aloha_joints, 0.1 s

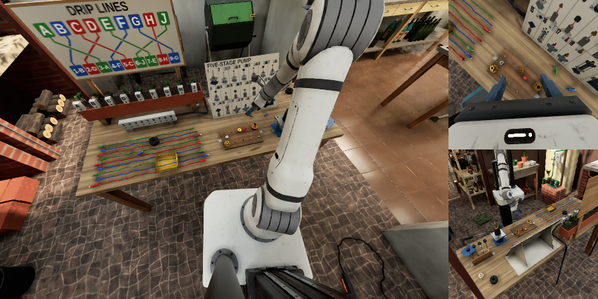R joints 14 29 111 43 39 74, 592 -29 214, 24 39 -89, 85 -52 0, 74. Torso joints 532. Base. Camera -8 146 788, 52 -3 -85, -5 -100 0
[0.237, 0.507, 1.944, 0.757, 0.684, 1.285, 0.67, 0.532, 0.000, 0.000, 0.000]

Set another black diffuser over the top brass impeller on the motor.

[0.138, 0.510, 1.978, 0.804, 0.630, 1.289, 0.67, 0.532, 0.000, 0.000, 0.000]
